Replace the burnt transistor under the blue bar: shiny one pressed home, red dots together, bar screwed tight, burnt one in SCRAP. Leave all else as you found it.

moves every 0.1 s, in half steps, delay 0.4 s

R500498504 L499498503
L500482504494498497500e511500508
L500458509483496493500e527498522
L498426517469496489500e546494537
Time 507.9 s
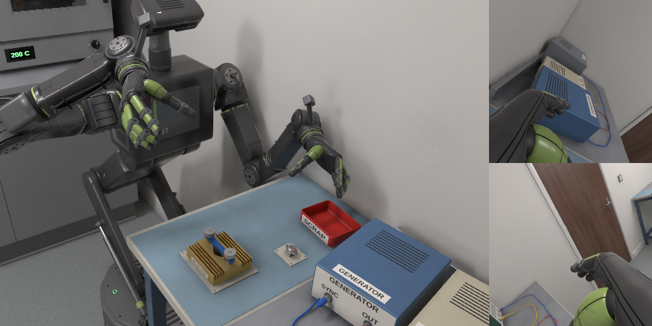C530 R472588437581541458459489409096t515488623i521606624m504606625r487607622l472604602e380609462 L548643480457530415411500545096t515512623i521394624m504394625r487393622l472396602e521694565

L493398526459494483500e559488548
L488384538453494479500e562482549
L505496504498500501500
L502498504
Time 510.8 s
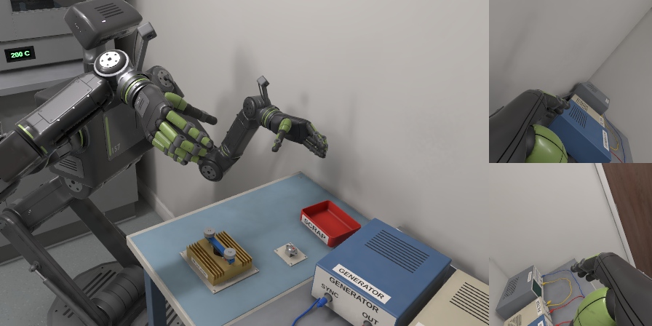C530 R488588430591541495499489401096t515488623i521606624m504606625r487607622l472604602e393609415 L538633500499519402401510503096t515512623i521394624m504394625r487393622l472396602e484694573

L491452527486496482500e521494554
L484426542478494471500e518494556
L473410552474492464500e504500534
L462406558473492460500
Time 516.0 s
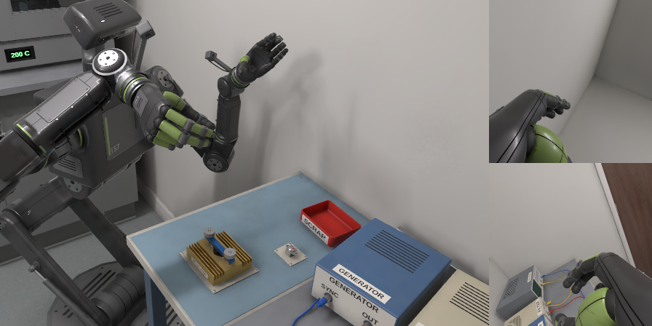C530 R487587430591541495499489401037t515521624i524573625m506573625r490540566l479539560e393609415 L510586530503467406433570474096t515512623i521394624m504394625r487393622l472396602e486694586

R527532535530484500500e504504500
R528536542537482501500e506506499
R533542550544480502500e508508498
R532544558550478501500e508510498
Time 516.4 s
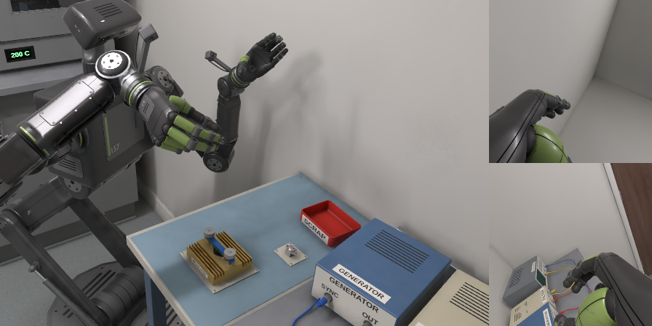C530 R491591433591542504505498400038t515520624i524573625m506573625r490540566l479539560e394610415 L510586530503467406433570474096t515512623i521394624m504394625r487393622l472396602e486694586

R531546565558478504500e510514497
R528544571568480505500e512514498
R525540575576482508500e514518497
R522532577583486509500e514520497
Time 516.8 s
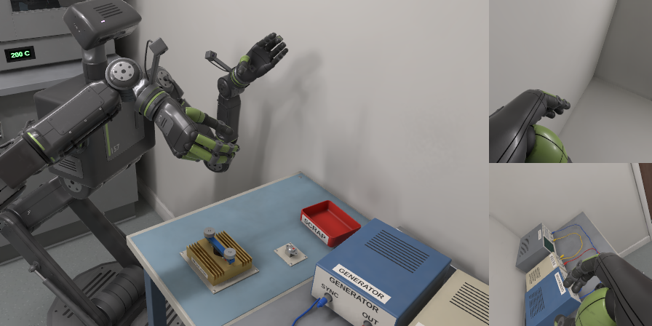C530 R498601445588536532520532408038t515520624i524573625m506573625r490540566l479539560e396612414 L510586530503467406433570474096t515512623i521394624m504394625r487393622l472396602e486694586

R519522576592490513500e515518499
R517514572599494516500e515518499
R517500563604498518500e512520498
R513468556610500517500e511518499
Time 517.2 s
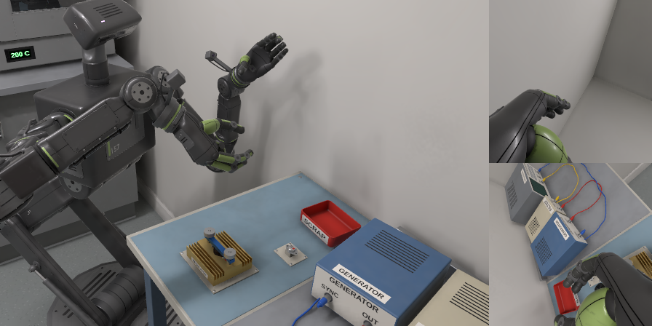C530 R504609462581515557528577442038t515520624i524573625m506573625r490540566l479539560e400615414 L510586530503467406433570474096t515512623i521394624m504394625r487393622l472396602e486694586

R509434547616500514500e509514500
R508414529619502517500e509512500
R511410508623506520500e506512499
R508402489625506519500e504508500
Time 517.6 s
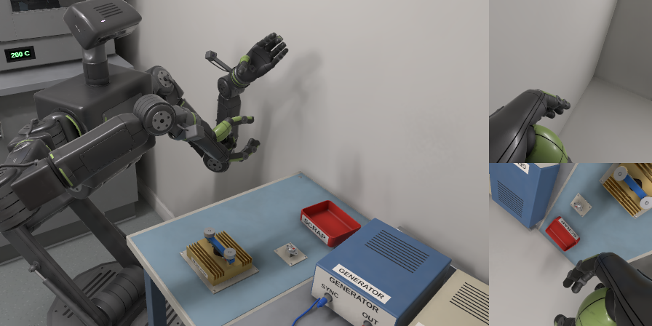C530 R508607476580479556516598513038t515520624i524573625m506573625r490540566l479539560e402619414 L510586530503467406433570474096t515512623i521394624m504394625r487393622l472396602e486694586

R497386477619504513500
R485376467612502507500 L498498501
R478382457612500507500
R480400448610500508500
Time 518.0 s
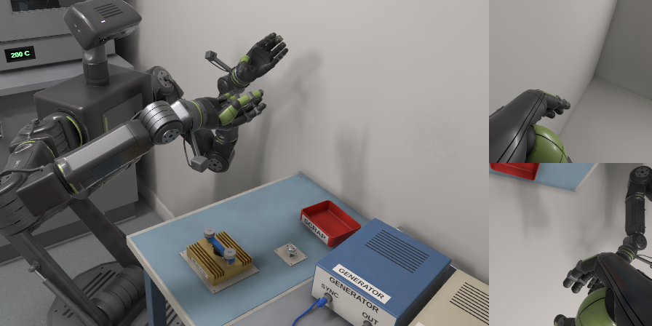C530 R511588477587455520507551586038t515520624i524573625m506573625r490540566l479539560e404620414 L510586531503467406433570474096t515512623i521394624m504394625r487393622l472396602e486694586

R486428438608500512500
R505482436600502520500e506510499
R525536435594506530500
R534574440588510535500
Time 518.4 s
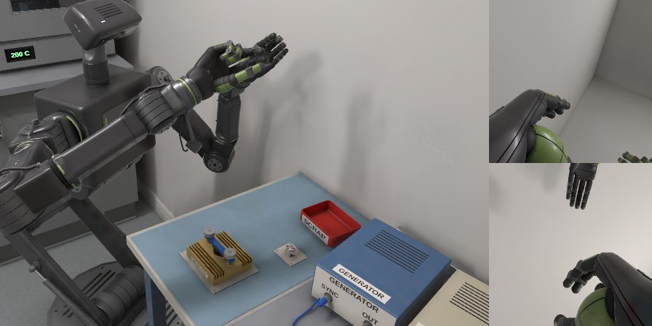C530 R508565465590462482507472596038t515520624i524573625m506573625r490540566l479539560e403619414 L510586530503467406433570474096t515512623i521394624m504394625r487393622l472396602e486694586

R530592446581514539500
R522604455575516540500
R513612464569520541500
R504616473563520544500
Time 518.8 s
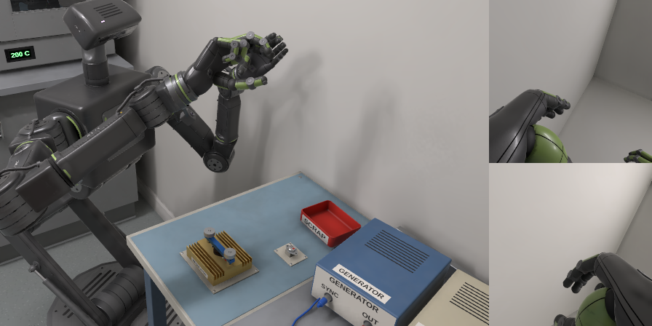C530 R512571450593502464523419554038t515520624i524573625m506573625r490540566l479539560e405621414 L510586530503467406433570474096t515512623i521394624m504394625r487393622l472396602e486694586

R493614481556520543500
R483610489551522541500
R476602497544522540500
R471592501535520538500
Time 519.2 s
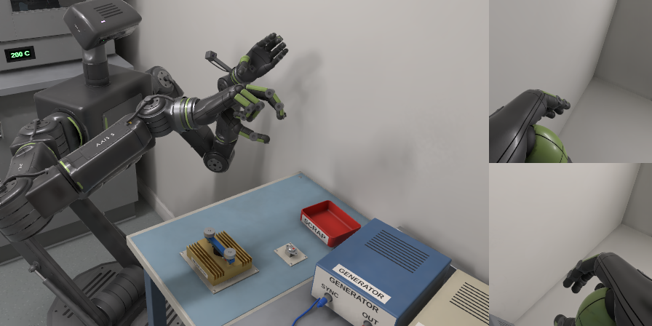C530 R516597442580549465553415504038t515520624i524573625m506573625r490540566l479539560e407624414 L510586530503467406433570474096t515512623i521394624m504394625r487393622l472396602e486694586

R468582503530518536500
R467572506526516532500
R468560508519514528500
R470548507516510526500
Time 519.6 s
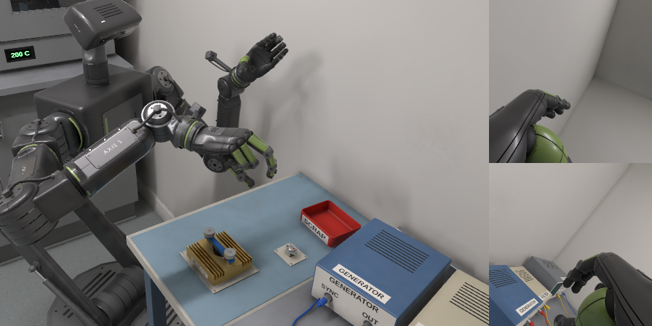C530 R511619441560576475571435472038t515520624i524573625m506573625r490540566l479539560e408625414 L510586530503467406433570474096t515512623i521394624m504394625r487393622l472396602e486694586

R474536507513508520500
R479526507507508514500
R485516506505504509500
R493506504503502505500
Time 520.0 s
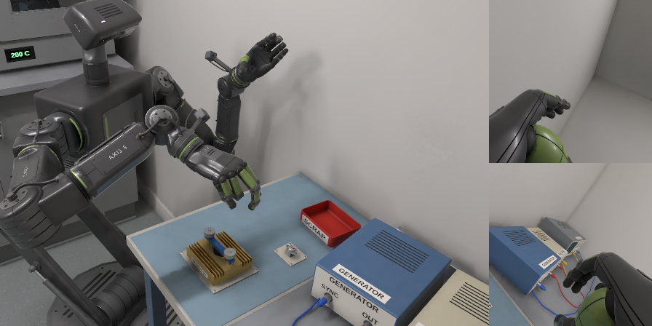C530 R503636442536592485579462453038t515520624i524573625m506573625r490540566l479539560e409627414 L510586530503467406433570474096t515512623i521394624m504394625r487393622l472396602e486694586

hold
hold
hold
hold
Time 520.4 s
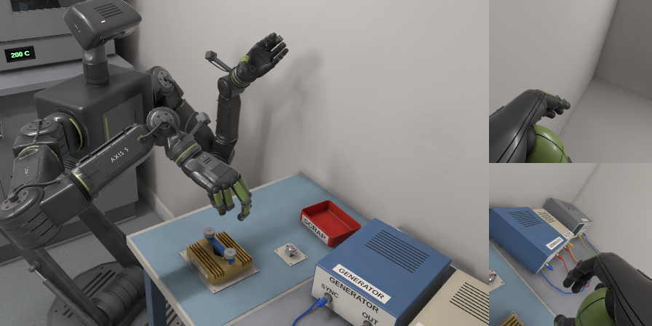C530 R499640443528595488580470448038t515520624i524573625m506573625r490540566l479539560e410628414 L510586530503467406433570474096t515512623i521394624m504394625r487393622l472396602e486694586

R498504501503516501500
R499512503506536503500
R502520504512558505500e560486525
R504526503514574506500e567466533
R504530503517584507500e567446542
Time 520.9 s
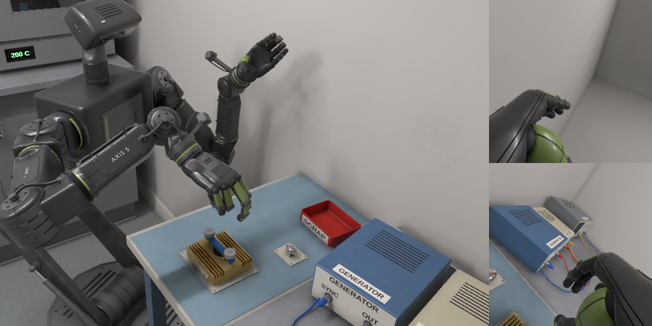C530 R499641443527596488578471444038t515520624i524573625m506573625r490540566l479539560e411628415 L510586530503467406433570474096t515512623i521394624m504394625r487393622l472396602e486694586

R501532502517588507500e564438550
R500532500517588507500e559430557
R499530498517588507500e552430561
R501528497517586507500e547442561
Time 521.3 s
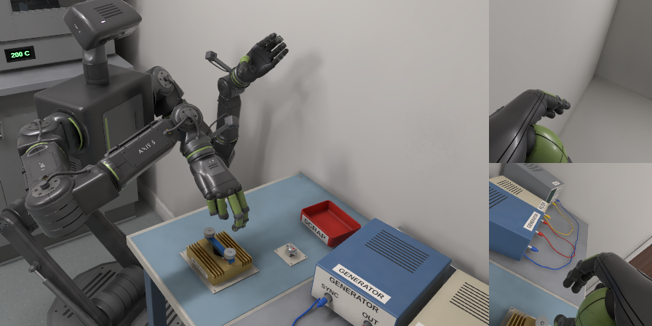C530 R500646443518598487548480415038t515520624i524573625m506573625r490540566l479539560e421624419 L510586530503467406433570474096t515512623i521394624m504394625r487393622l472396602e486694586

R501528497514580506500e546464557
R499522498512564505500e534482543
R497514499509544504500e522492529
R498506501505522502500e510496515
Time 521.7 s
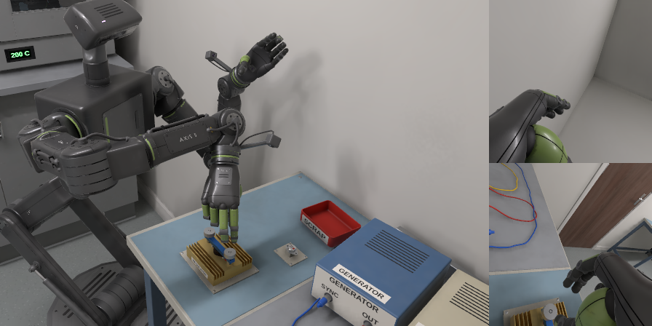C530 R500653443505600492486493401038t515520624i524573625m506573625r490540566l479539560e433610431 L510586531503467406433570473096t515512623i521394624m504394625r487393622l472396602e486694586

R498500501502506499500
hold
hold
hold
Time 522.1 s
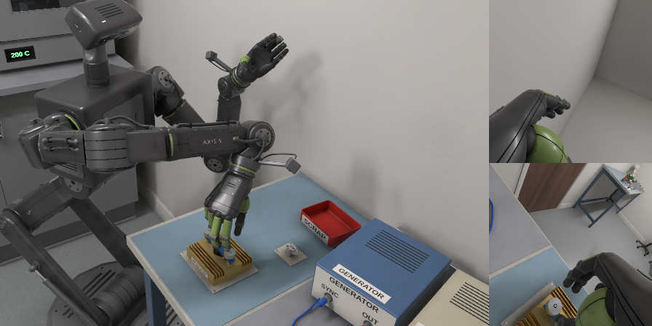C530 R500658443500600499446499416038t515520624i524573625m506573625r490540566l479539560e441605441 L510586531503467406433570473096t515512623i521394624m504394625r487393622l472396602e486694586

hold
R497500499
R496500497
R497500499
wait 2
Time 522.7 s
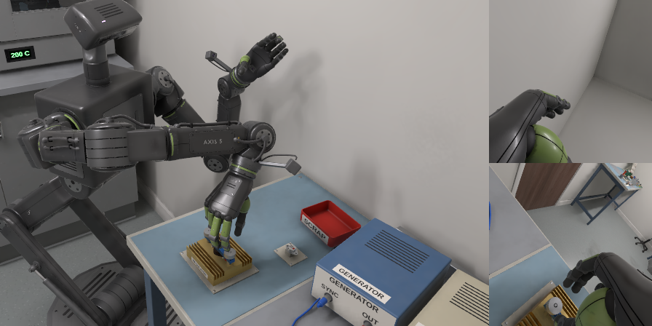C530 R500658443500600499447500415038t515520624i524573625m506573625r490540566l479539560e441605441 L510586531503467406433570473096t515512623i521394624m504394625r487393622l472396602e486694586

hold
R498514501e502498504
R500532500e505498506
R500538500e506498508
R500534500t500506500i500494500m500495500e507496510
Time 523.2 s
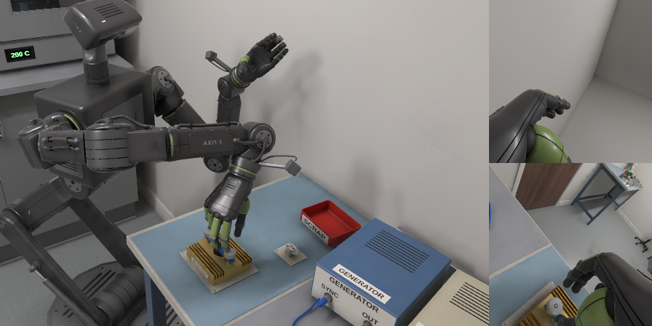C530 R500658442500600500447500415038t515520624i524573625m506573625r490540566l479539560e441605440 L510586531503467406433570473096t515512623i521394624m504394625r487393622l472396602e486694586

R498520501i500490500m500489500e504498507
Rt500506500i500495500
Rt500505500i500495500m500495500
Rt500504500i500497500m500501500
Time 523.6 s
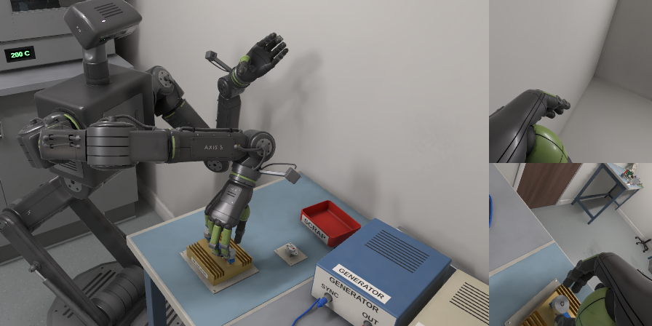C530 R500665442500600500447500415038t515520624i524573625m506573625r490540566l479539560e442604442 L510586531503467406433570473096t515512623i521394624m504394625r487393622l472396602e486694586

Rt501500500i500499500m500499500
Rt501507498i499497499m500494498r500500499l500500499
Rt501511496i499495498m500492497r500500497l501500497
Rt501511497
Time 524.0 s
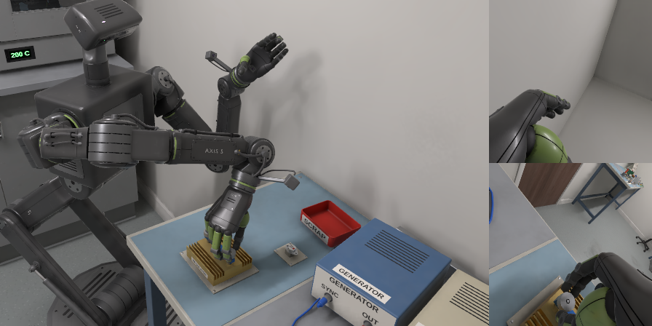C530 R500667442500600499447500415022t515528624i524565626m506565626r490540566l479539560e442604442 L510586531503467406433570474096t515512623i521394624m504394625r487393622l472396602e486694586

Rt501512496i499494498m500492497r500500497
Rt501515496i499493498m500491497r500500497l501501497
Rt501517495m500490496
R498496501500498500500i499492498m500489496r500500497
